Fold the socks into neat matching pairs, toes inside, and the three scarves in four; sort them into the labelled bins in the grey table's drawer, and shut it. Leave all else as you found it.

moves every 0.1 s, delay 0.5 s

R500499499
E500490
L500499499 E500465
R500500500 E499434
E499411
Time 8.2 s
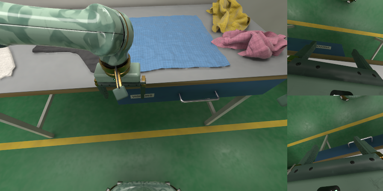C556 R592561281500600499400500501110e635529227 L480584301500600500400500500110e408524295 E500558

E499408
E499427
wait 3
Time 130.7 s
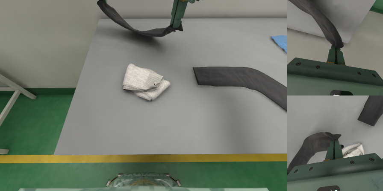C559 R521550341500600501554501416002e577512296 L457548382507586551400507502002e413519297 E500560

R500495476 L500495476
R500495476 L500496477
R500497477 L500497478
R500498479 L500498479
R500499482499500499500 L500499482
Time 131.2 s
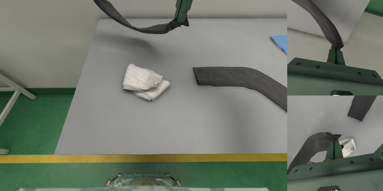C559 R521543330500600501554501416002e582509293 L457541370507586551400507502002e405514292 E500560

R500499489 L500499489
R500499496
hold
hold
hold
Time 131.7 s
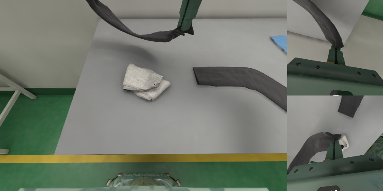C559 R521541318500600501554501416002e586509292 L457540359507586551400507502002e398512289 E500560

B500496500
B499489500
B498479500
B497469500
B496461500
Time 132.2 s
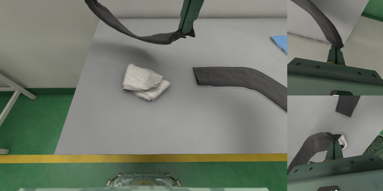C559 R521541317500600500554500416002e586509292 L457540358507586550400507502002e398512288 E500560

B496454500
B495447500
B495442500
B494438500
B494436500
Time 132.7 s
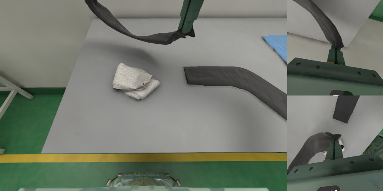C559 R521541317500600500554500416002e586509292 L457540358508586550400507502002e398512288 E500560

B494435500
B494435500
B494436500
B495440500
B495445500
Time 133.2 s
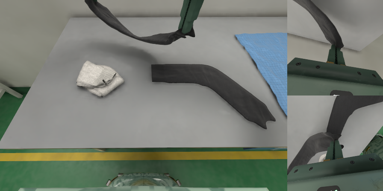C559 R521541317500600500554500416002e586509292 L457540358507586550400507502002e398512288 E500560

B496451500
B496458500
B497465500
B498474500
B498484500
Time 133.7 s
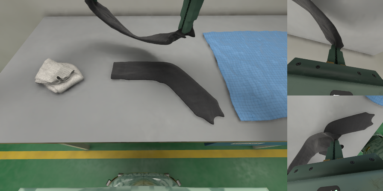C559 R521541317500600500554500416002e586509292 L457540358507586550400507502002e398512288 E500560

B499493500
hold
hold
hold
hold
